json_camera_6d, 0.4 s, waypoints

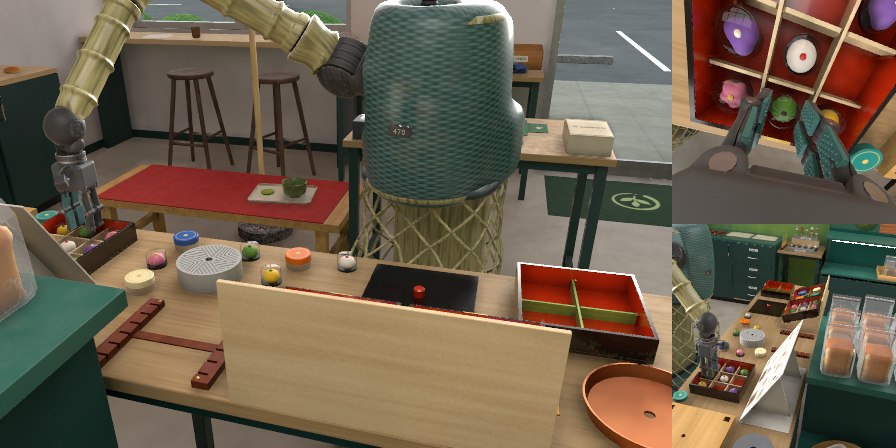R -600 -8 1381, 1 91 42, -96 -11 26, 41. Base. Camera 1460, -1 -91 -42
{"arm": {"position": [-0.600, -0.008, 1.381], "rotation": [-0.284, 0.406, -0.869, -0.959, -0.110, 0.262], "gripper": 0.041}, "base": [0.000, 0.000, 0.000]}

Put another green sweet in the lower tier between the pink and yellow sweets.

{"arm": {"position": [-0.599, -0.001, 1.386], "rotation": [-0.283, 0.404, -0.870, -0.959, -0.111, 0.260], "gripper": 0.051}, "base": [0.000, 0.000, 0.000]}
